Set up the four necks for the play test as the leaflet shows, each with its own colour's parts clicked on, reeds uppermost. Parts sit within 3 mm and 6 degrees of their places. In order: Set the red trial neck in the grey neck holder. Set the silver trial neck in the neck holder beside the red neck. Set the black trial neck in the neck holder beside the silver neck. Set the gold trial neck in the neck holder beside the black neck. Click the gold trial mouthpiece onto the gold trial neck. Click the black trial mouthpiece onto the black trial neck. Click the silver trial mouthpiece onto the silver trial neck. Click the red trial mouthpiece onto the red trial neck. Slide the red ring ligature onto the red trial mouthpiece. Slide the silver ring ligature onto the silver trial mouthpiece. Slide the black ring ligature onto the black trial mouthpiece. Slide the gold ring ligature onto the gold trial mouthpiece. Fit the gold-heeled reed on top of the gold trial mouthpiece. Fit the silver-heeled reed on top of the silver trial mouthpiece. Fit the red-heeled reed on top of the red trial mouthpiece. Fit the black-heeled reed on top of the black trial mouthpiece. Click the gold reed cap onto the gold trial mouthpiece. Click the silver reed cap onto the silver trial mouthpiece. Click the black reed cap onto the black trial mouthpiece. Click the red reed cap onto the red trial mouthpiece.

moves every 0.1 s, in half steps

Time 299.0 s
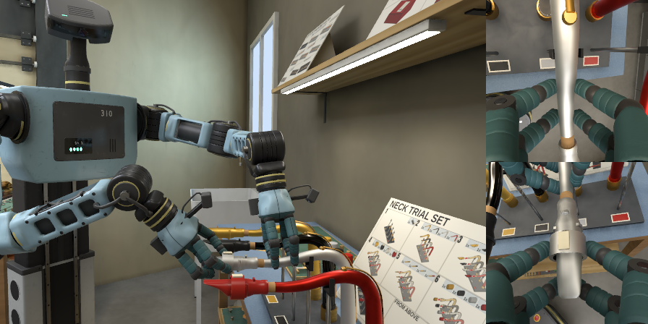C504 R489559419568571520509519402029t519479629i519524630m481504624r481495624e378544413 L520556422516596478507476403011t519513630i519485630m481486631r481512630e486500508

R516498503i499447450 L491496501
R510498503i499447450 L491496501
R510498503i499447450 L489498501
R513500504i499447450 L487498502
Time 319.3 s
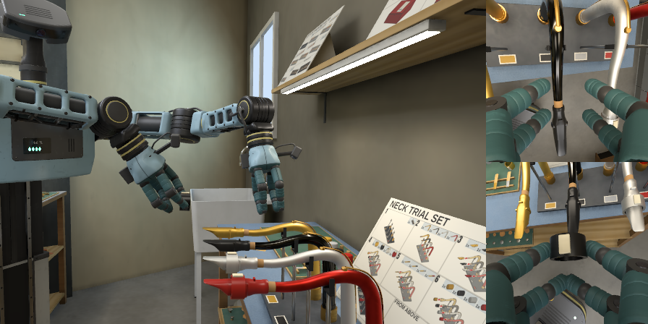C504 R465534442555581522511519402029t518479629i519524631m481504624r481495625e374479384 L515536450515596476508475404033t519525630i519476631m481475631r481525631e456491522

hold
hold
hold
R503524505500502500500 L500532506t500499500i500502500m500502500r500498500
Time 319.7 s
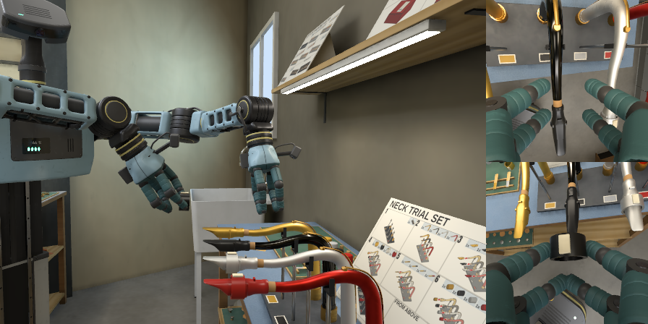C504 R464534441555581522511519402029t518479629i519524631m481504624r481495625e374479384 L515536450515596476508475404033t519525630i519476631m481475631r481525631e456491522

R506552508498504499500 L501562509t500496500i500507499m500508499r500493499
R511584512 L504586508t500482494i500528489m500529488r500472489
R514598515496506499500 L505588504501500498500t500494499i500510498m500511497r500490498
R514596515 L505576497t500481493i500527487m500527487r500472487
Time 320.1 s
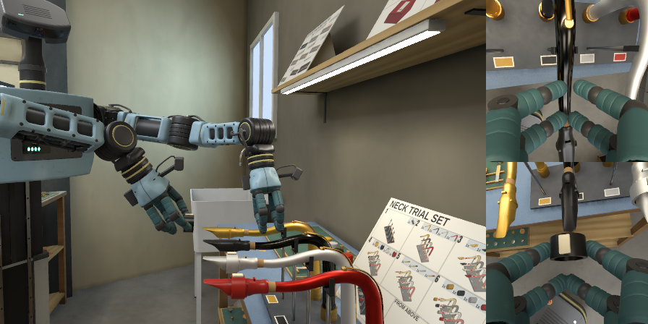C504 R467548443555581519509517402029t518479629i519524631m481504624r481495625e377484385 L516550451515596477508475403006t519514628i519492626m481493626r481508626e456496521

R510582514498506499500 L504558495t500508503i500486505m500485505r500514505
R503554509 L499534496t500509503
Li500478508r500518506
Li500482506
